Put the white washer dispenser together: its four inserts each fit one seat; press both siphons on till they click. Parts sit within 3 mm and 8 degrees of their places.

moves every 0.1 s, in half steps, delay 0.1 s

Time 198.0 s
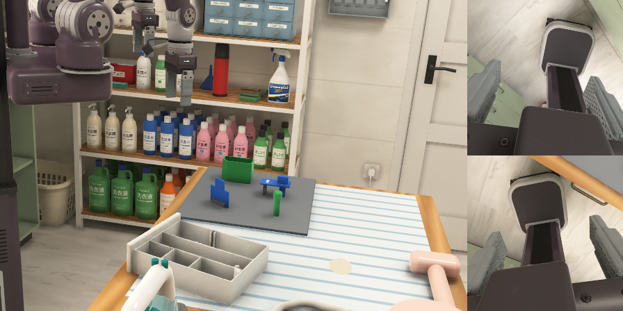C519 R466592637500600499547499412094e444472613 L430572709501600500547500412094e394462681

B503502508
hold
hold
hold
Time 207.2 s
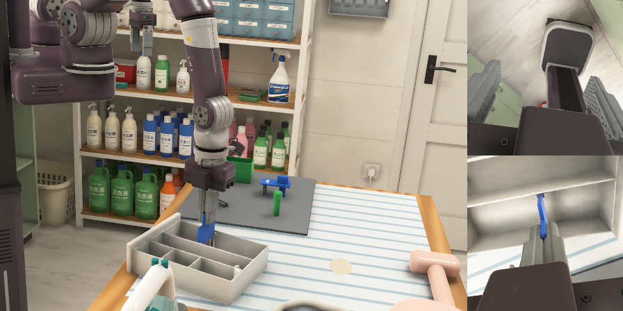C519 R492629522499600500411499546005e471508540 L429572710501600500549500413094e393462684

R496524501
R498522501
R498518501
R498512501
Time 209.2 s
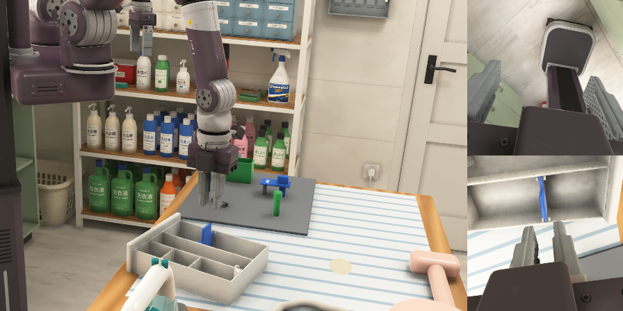C519 R495619527500600499407501537024e470500544 L429572710501600500549500413094e393462684

R543498604502438501505
R546506611500434500500
R547506613500432500506
R547506612502434501500
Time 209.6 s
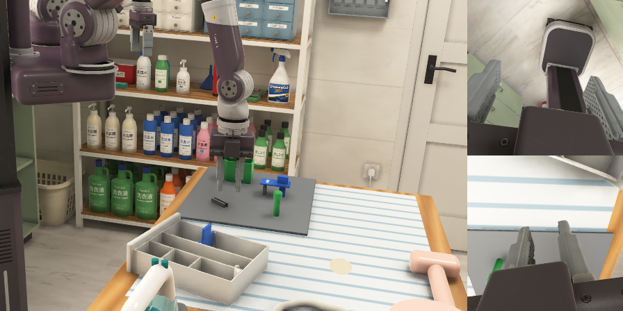C519 R505619550500600499400499491035e477498559 L429572710501600500549500413094e393462684

R547506612502434499505
R547504612502434499500
R545504613502432499505
R545506613502432499500
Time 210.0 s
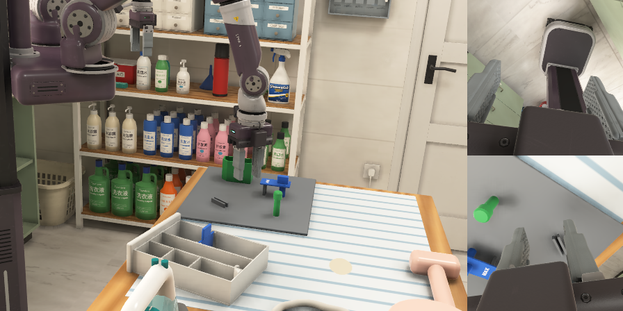C519 R516621574500600499418499443045e484501576 L429572710501600500549500413094e393462684

R546506611502434499505
R546506609502436499500
R542504600502440499504
R536504584502450501500
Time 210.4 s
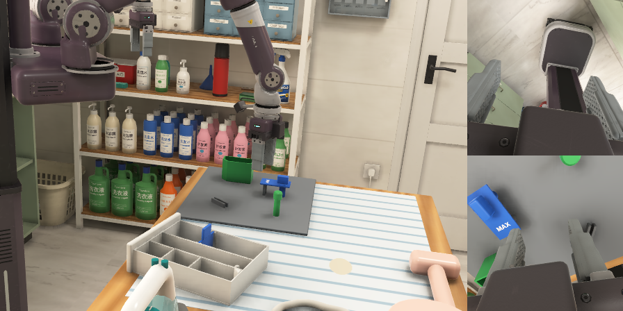C519 R526622599500600499455499411054e488506592 L429572710501600500549500413094e393462684

R529502565502462501500
R519502546502472499500
R508502527502484499500
R502498509502494499500
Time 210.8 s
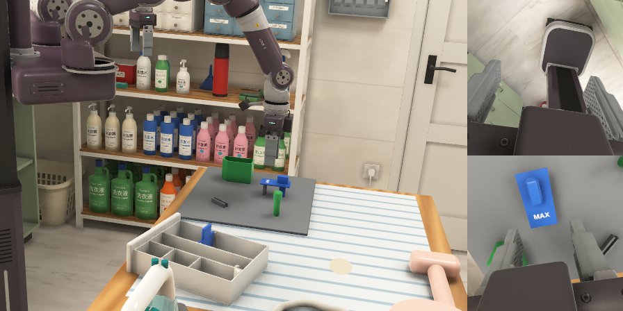C519 R532623611500600499480499402054e489512601 L429572711501600500549500413094e393462684

hold
hold
hold
R511508499
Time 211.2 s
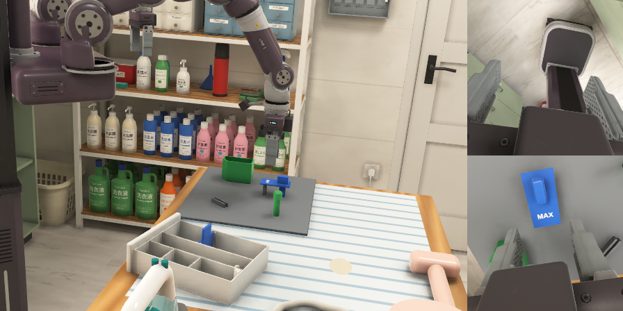C519 R532623612500600500481500402054e489512602 L429572710501600500549500413094e393462684

R522516495
R529522493
R531528492
R524528494
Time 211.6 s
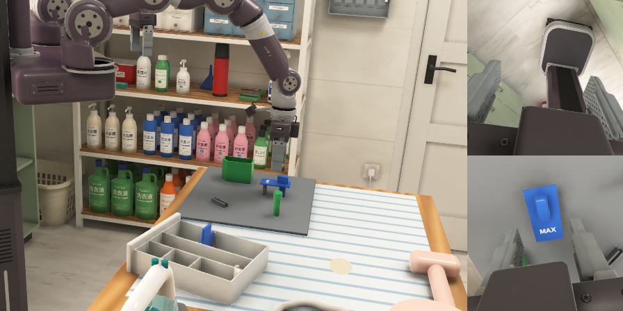C519 R537627611499600500481500402054e491517601 L429572711501600500549500413094e393462684

R511524497
R504524499501502498500
R500524500
R498522501
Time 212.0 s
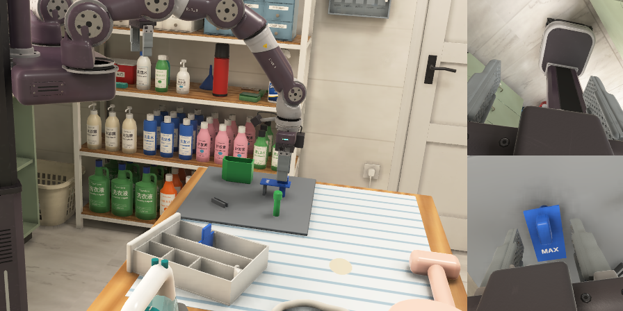C519 R540633610500600500480500402054e493525600 L429572710501600500549500413094e393462684

R498520501
R498512499
hold
hold
